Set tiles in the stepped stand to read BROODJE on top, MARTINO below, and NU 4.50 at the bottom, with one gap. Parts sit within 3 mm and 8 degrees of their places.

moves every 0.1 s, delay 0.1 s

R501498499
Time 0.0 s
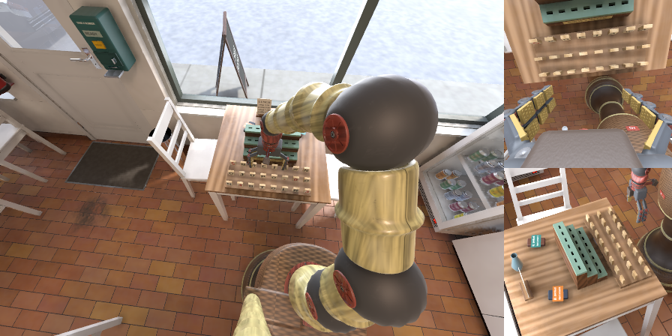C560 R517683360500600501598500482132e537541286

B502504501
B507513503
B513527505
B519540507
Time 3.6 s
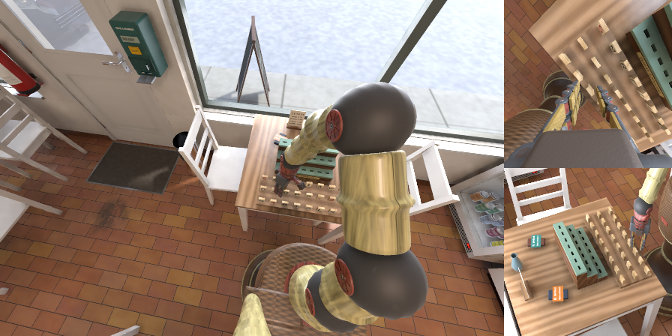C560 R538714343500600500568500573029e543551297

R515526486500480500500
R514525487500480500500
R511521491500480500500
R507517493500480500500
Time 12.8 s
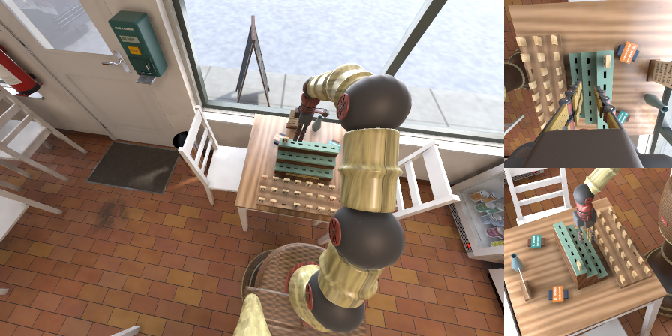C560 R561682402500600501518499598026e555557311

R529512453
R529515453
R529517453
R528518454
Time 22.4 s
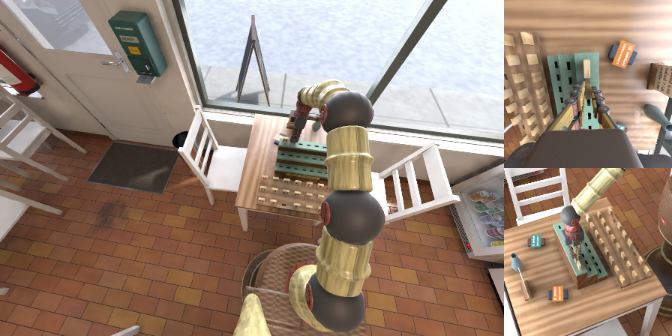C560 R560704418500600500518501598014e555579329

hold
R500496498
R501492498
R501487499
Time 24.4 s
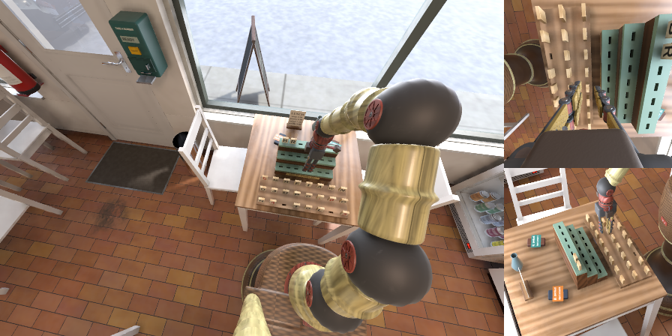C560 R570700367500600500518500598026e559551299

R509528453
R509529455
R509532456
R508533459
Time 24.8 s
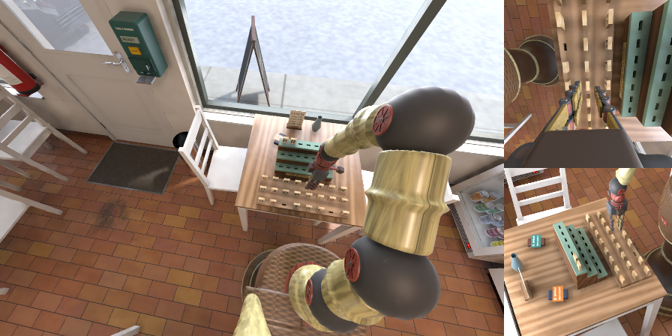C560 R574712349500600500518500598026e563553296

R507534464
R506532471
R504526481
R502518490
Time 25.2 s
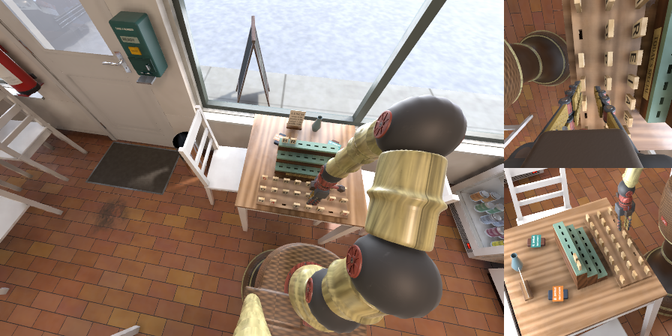C560 R577726334500600500518500598026e567559300

R501508497
hold
hold
hold
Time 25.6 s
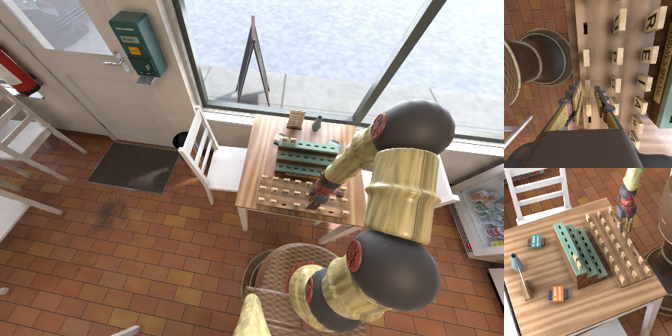C560 R577731332500600500518500598026e569563302

hold
R499508499
R499516499500500500474
R499516498
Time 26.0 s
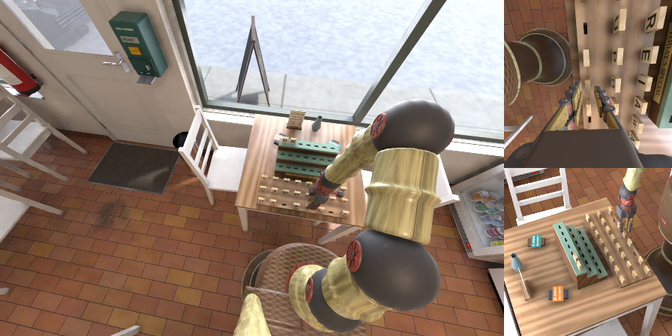C560 R577732332500600500518500598026e569563303

R500508499
R500502499
hold
hold
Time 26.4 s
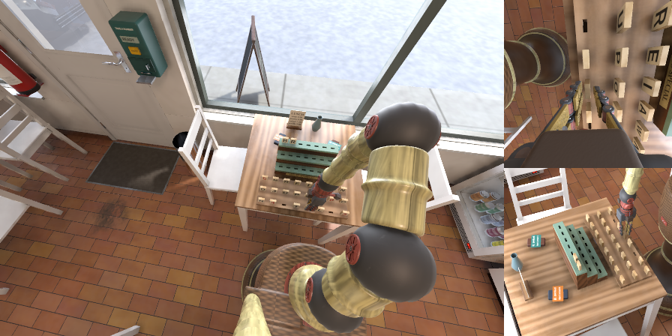C560 R577737332500600499518501598020e569567306

hold
hold
hold
R500493499
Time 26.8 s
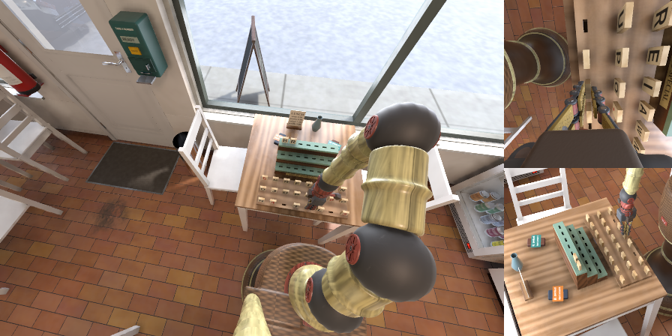C560 R577737332500600500518500598011e569567306

R500486499
R501477500
R501472502
R500470512
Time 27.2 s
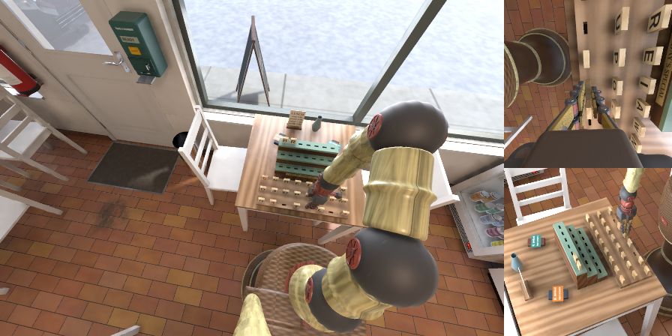C560 R577733332500600500518500598011e568564303

R499471526
R498472539
R497474546
R497475549
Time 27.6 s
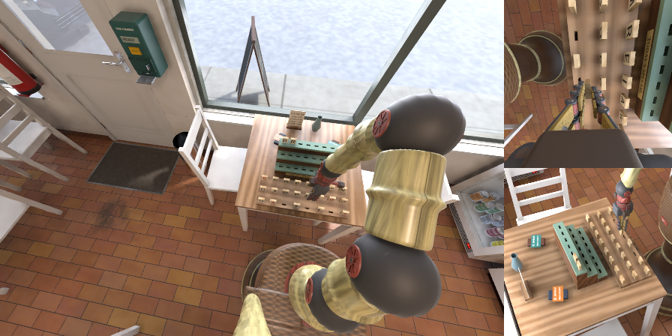C560 R576721342500600500518500598011e565557300

R497476549
R497476549
R497477549
R498478550
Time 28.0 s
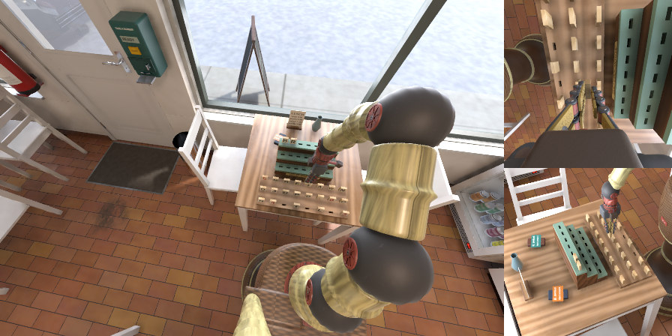C560 R575711361500600499518501598011e563557303

R498479550
R497479550
R497480551
R498481551
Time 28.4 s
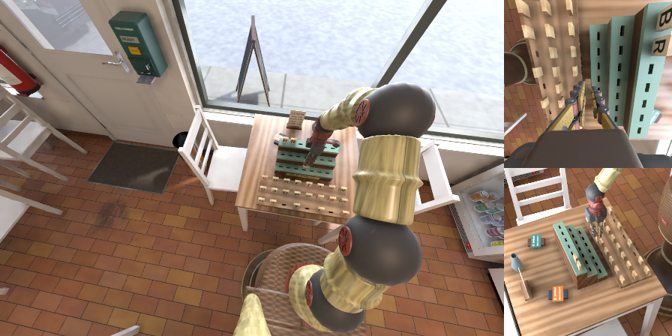C560 R574703382500600499518501598011e561560309

R498482551
R497483550
R497485548
R498491540
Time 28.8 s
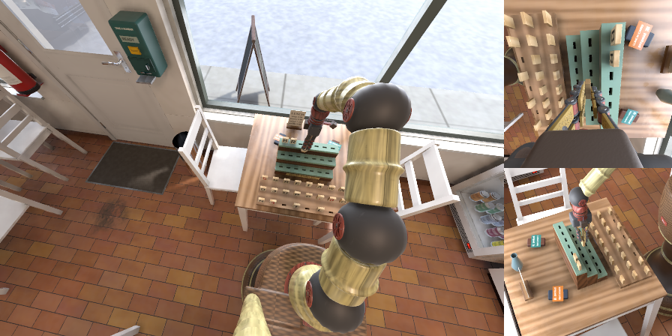C560 R572696403500600499518501598011e561567318

R499497530
R500505516
R501509505
R501507498
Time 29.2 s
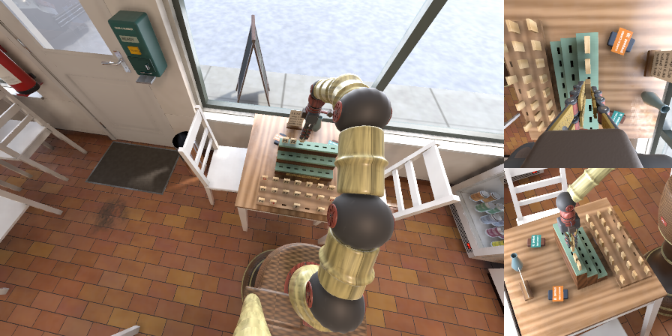C560 R572695416500600499518501598011e560574325

hold
hold
R500499498
hold
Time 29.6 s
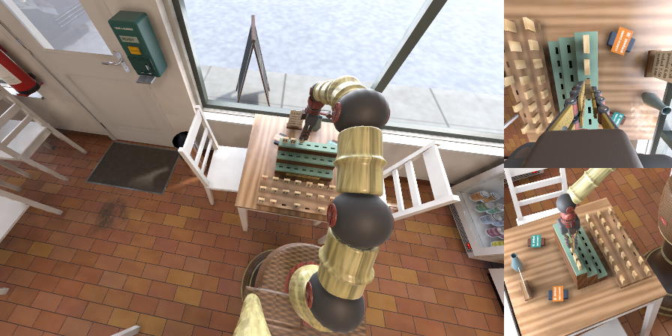C560 R572697416500600500518500598011e560575326

hold
R501500499
R501502498
R501504498
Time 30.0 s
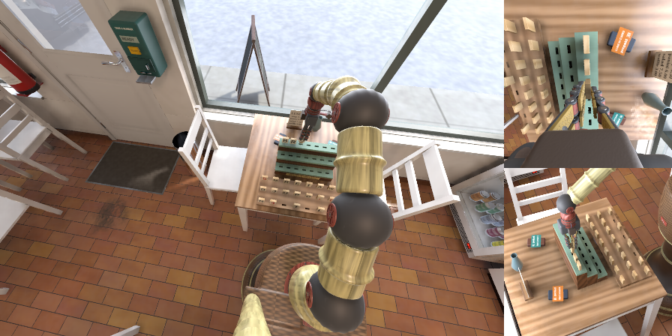C560 R571697416500600500518500598011e560575326

R501504498
R501504498
R501504498
R501504498
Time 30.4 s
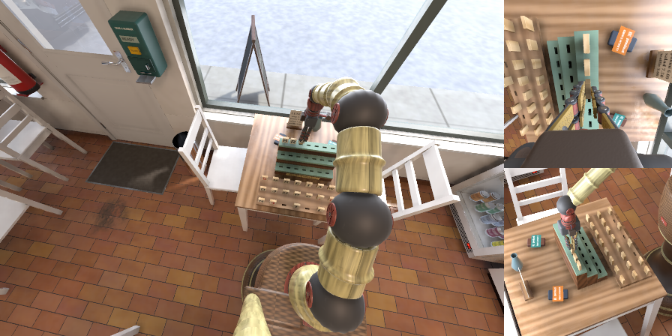C560 R572700416500600500518501598011e561576326

R501504499
R500504499
R500505499
R500504499
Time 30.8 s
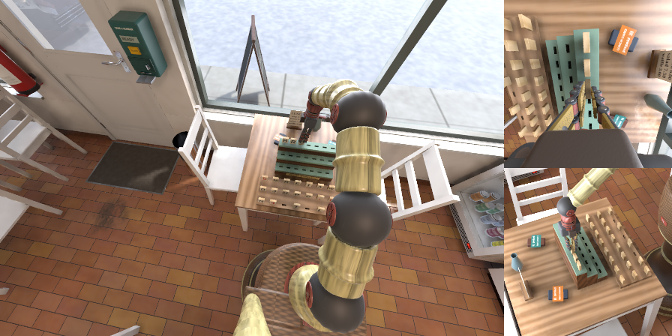C560 R572702416500600500518500598011e561578327

R501502499
hold
hold
R501499498501500500510
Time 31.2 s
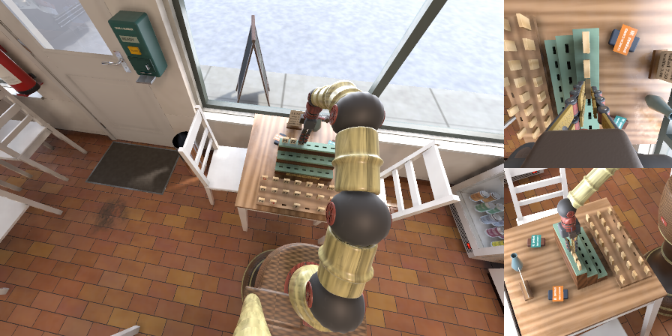C560 R571704416500600500518500598011e561579327

R501499498501500500508
hold
hold
hold
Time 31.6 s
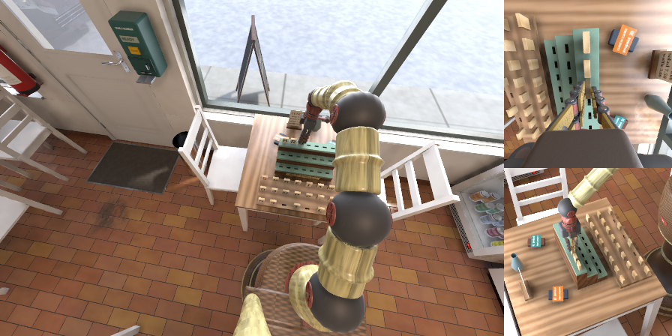C560 R572704416500600500518500598012e561578327

hold
hold
hold
R500495499
R501491499
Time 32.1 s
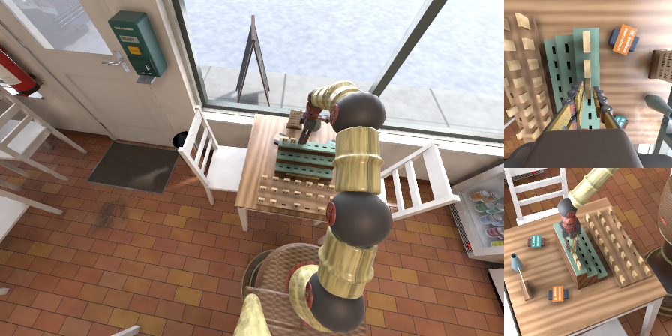C560 R572704416500600500518500598019e561578327

R501484499
R501478498
R501472495
R502468488
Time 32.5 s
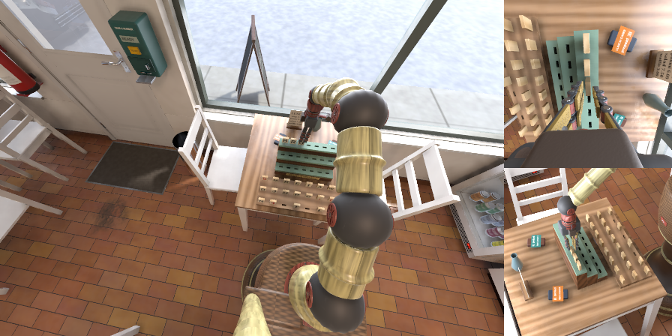C560 R572699416500600500518500598019e560575325

R504473475499500500507
R506484459
R507500448
R508510446
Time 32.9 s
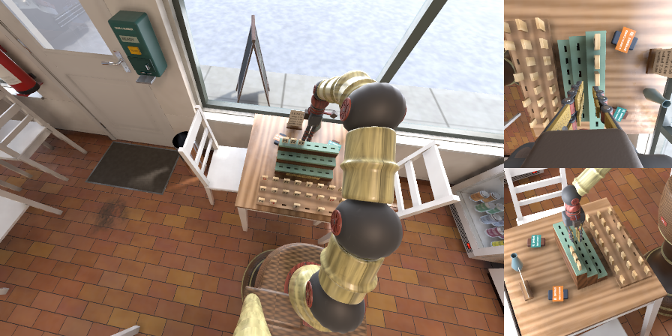C560 R573689407500600500518500598019e560565317

R507517447
R507522449
R507525450
R507526452
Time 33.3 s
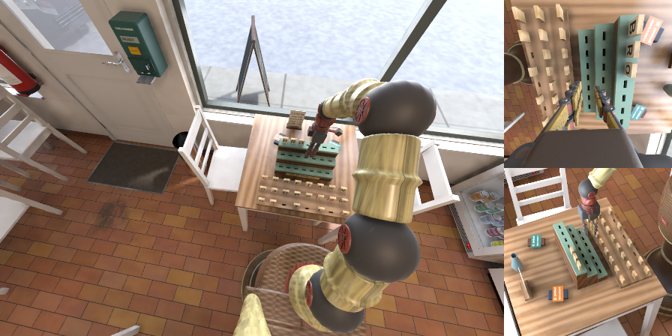C560 R575696386500600500518500598026e562558308

R506528453
R506530454
R506533455
R505535458
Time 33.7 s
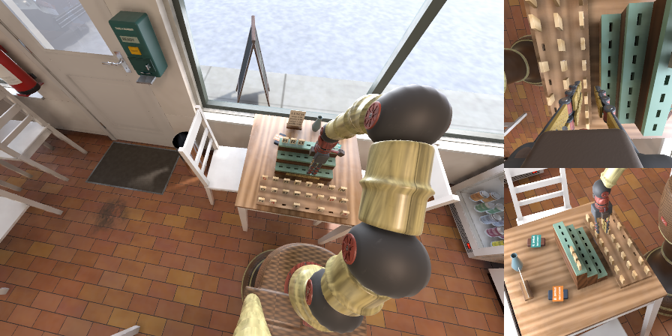C560 R578708367500600500518500598026e564557304

R505536461
R504536468
R503532477
R502525486
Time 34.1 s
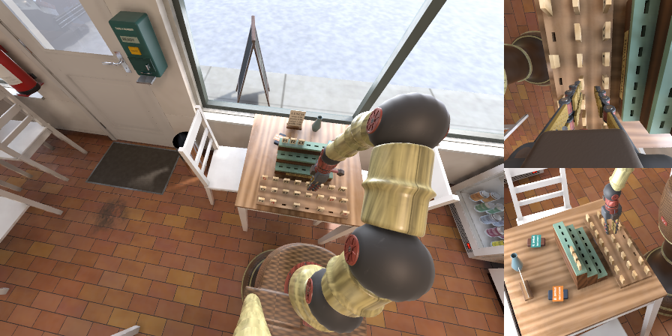C560 R579723353500600500518500598026e567562305

R501514494
R500505497
hold
hold
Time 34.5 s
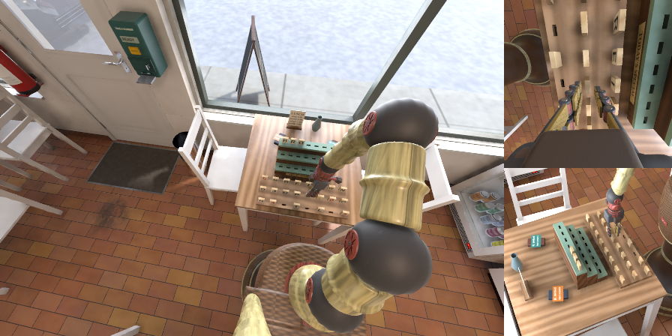C560 R580731349500600500518500598026e569567308

hold
R500508499
R500516499500500500474
R500516499
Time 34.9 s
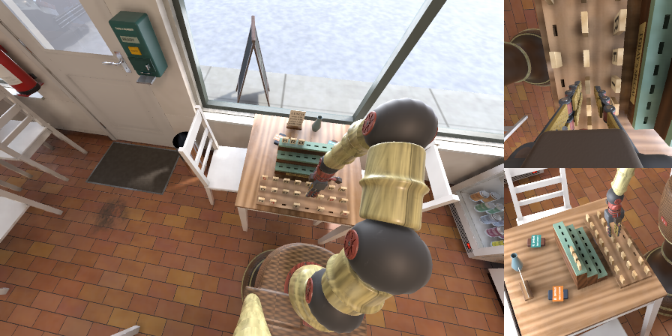C560 R580732349500600500518500598026e569567309

R500508501
R500502499
hold
hold
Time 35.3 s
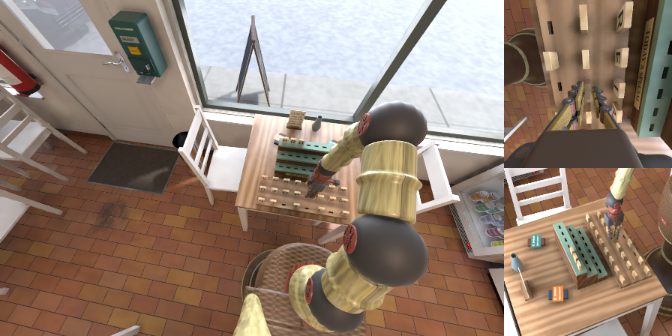C560 R579737349500600499518501598014e569571311

hold
hold
hold
R500493499
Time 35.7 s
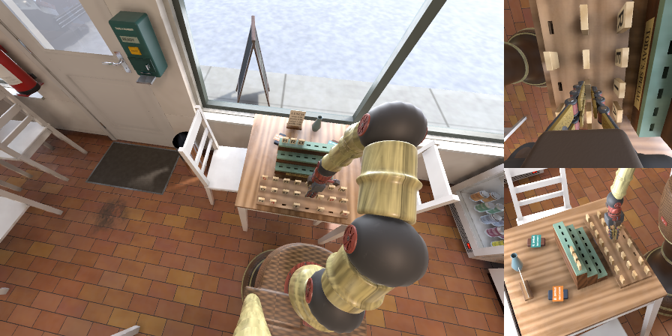C560 R580737349500600500518500598011e569571311

R500486499
R500477499
R501472501
R501467510
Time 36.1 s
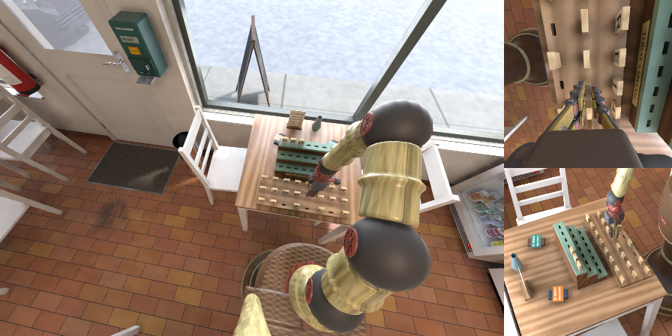C560 R579733349500600500518500598011e569568308

R502466519
R502466532
R502467539
R502469544
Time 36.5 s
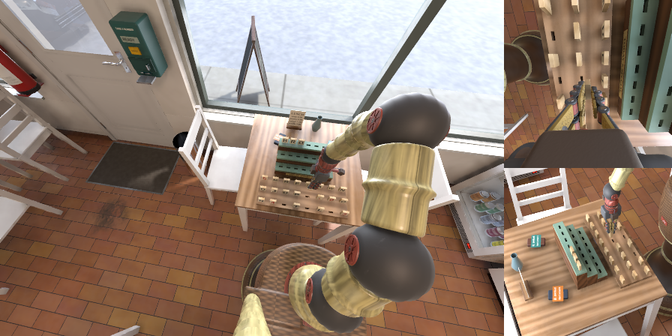C560 R580720356500600500518500598011e567561305

R503471545
R503473546
R503474546
R503476546
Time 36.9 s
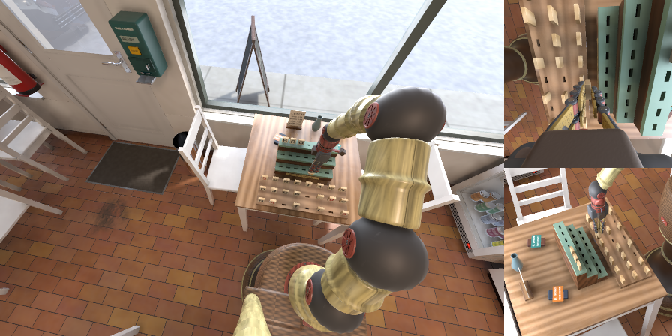C560 R581708375500600499518501598011e565560307

R503477547
R502479548
R502480549
R503484547
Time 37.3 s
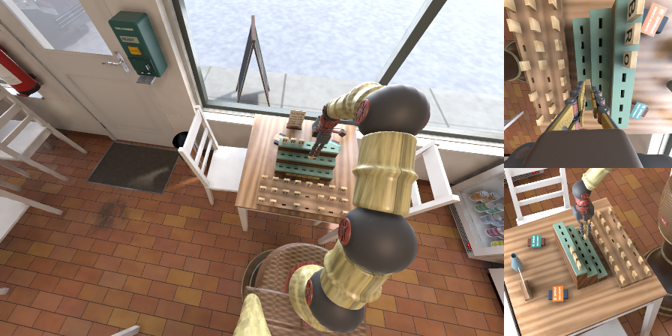C560 R582699394500600499518501598011e565564314

R503488544
R502496533
R502503522
R501507509
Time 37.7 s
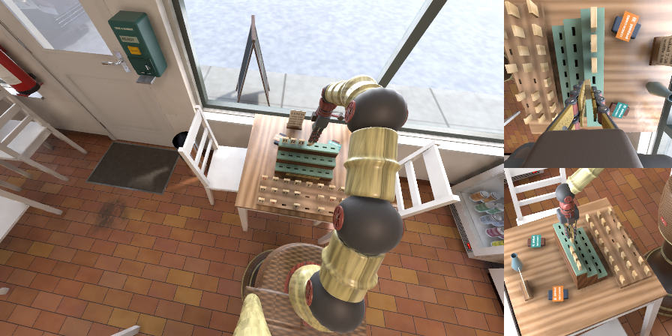C560 R583694411500600499518501598011e566573322

R501505502
hold
Re501502506
hold
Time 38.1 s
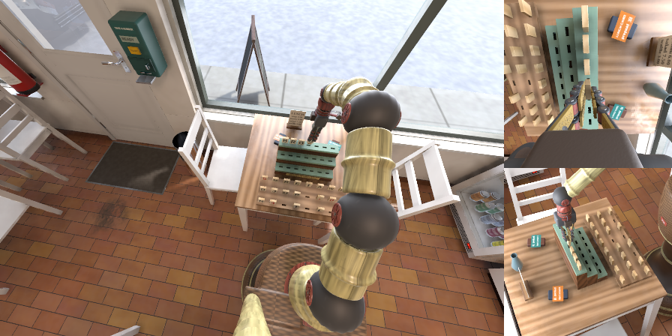C560 R583697414500600499518500598011e566575324

hold
hold
R500500499
R500503499
